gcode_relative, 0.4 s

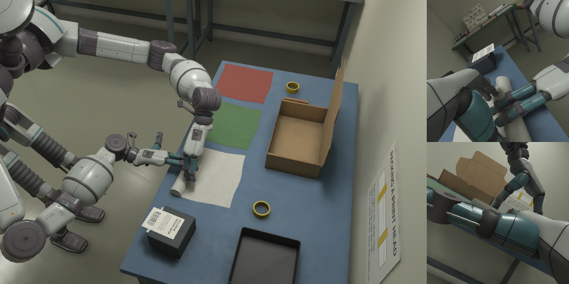R 694 -10 800, 56 6 -83, 83 -3 56, 119, tips 154 1 39, 38 178 118, 6 189 125. L 779 -15 895, 0 -1 -100, -6 100 -1, 105, tips 21 5 153, 30 -121 155, 6 -121 155. Base. Camera 1096 -807 1939, -20 65 -74, 96 29 0

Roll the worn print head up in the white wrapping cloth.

T2 G91 G1 X3.5 Y-0.1 Z-10.6 A0.0 B0.0 C0.0 S104.8
